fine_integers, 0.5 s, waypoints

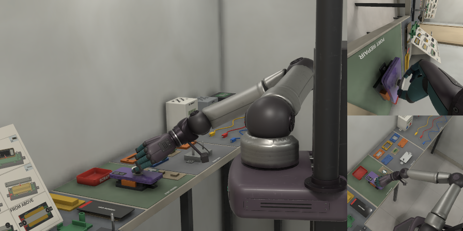R 468 -305 59, 77 -26 -58, 32 95 0, 20, tips 15 22 125, 15 71 126, 6 43 74, -10 40 66, -21 39 60. Camera 44 1336 638, 18 -95 -24, -98 -17 -4
46841,-30520,5930,3633,21679,-1826,2003,1533,2223,12468,1466,7119,12573,645,4334,7398,-951,3998,6552,-2146,3891,5982

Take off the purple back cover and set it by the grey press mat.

46818,-30566,6001,3637,21678,-1830,320,1634,3639,12111,1674,5566,12192,651,4340,6922,-947,3997,6081,-2017,3944,5507
